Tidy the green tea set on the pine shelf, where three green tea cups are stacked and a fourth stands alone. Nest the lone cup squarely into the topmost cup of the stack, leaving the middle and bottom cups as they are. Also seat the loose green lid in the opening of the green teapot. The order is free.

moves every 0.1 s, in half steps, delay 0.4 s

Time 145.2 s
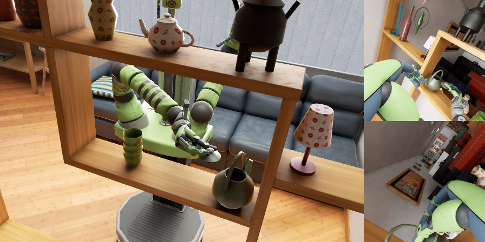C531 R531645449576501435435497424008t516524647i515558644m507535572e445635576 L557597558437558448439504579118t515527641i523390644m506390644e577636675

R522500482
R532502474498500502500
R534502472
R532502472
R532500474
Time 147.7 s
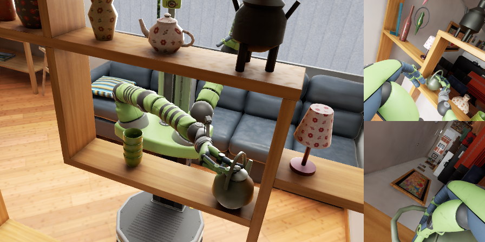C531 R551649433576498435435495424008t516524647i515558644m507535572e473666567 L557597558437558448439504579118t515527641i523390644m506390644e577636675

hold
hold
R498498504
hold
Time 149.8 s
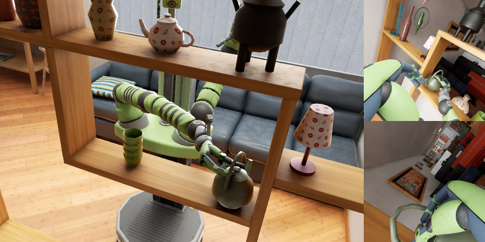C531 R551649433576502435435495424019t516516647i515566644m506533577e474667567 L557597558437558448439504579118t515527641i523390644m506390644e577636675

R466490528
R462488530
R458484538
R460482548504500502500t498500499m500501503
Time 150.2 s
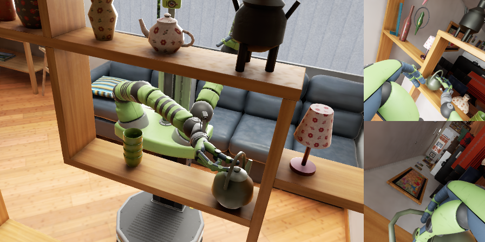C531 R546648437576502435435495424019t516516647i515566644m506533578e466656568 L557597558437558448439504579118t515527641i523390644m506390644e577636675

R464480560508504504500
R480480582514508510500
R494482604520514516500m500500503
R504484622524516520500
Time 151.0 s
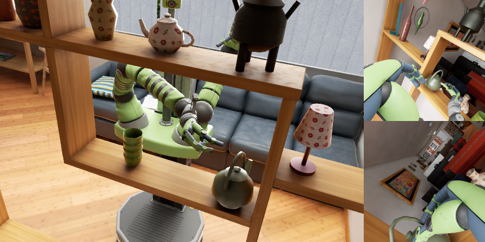C531 R536644456572512431431498427018t517517647i515566644m506534579e450631580 L557597558437558448439504579118t515527641i523390644m506390644e577636675

R504492572516510512500m500500502
R500496540510506508500
hold
R498498504
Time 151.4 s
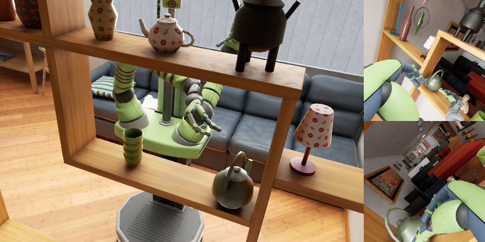C531 R536643477561531427424499435017t517518647i515566644m506534580e449619594 L557597559437558448439504579118t515527641i523390644m506390644e577636675

hold
hold
hold
hold
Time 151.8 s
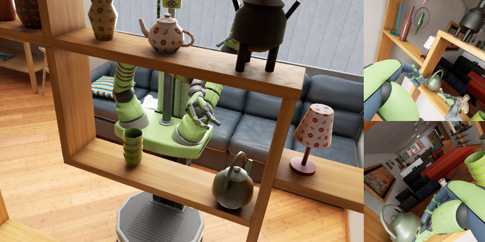C531 R536642484557538427422500438017t517518647i515566644m506534580e449616599 L557596559437558448439504579118t515527641i523390644m506390644e577636675

hold
hold
hold
Rm500500502
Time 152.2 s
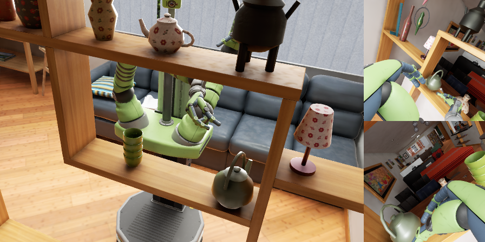C531 R537642484557538427422500438017t517518647i515566644m506534580e449616599 L557597559437558448439504579118t515527641i523390644m506390644e577636675

hold
hold
hold
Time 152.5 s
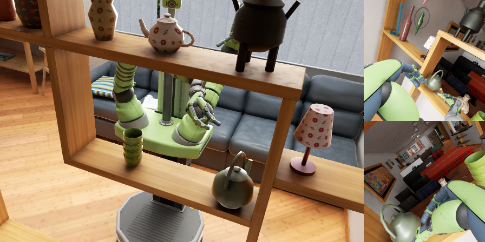C531 R537642484557538427422500438017t517518647i515566644m506534580e449616599 L557597559437558448439504579118t515527641i523390644m506390644e577636675

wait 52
Rm500500501
hold
hold
hold
hold
hold
hold
hold
hold
hold
hold
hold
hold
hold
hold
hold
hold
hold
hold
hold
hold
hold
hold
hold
Rt498498499
hold
hold
hold
hold
hold
hold
hold
hold
hold
hold
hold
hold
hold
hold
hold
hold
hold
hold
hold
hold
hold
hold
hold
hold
Rt499497499
hold
hold
hold
hold
hold
hold
hold
hold
hold
hold
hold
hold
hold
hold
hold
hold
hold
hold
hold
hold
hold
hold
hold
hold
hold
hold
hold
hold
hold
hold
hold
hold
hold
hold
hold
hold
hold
Rt499497498
done
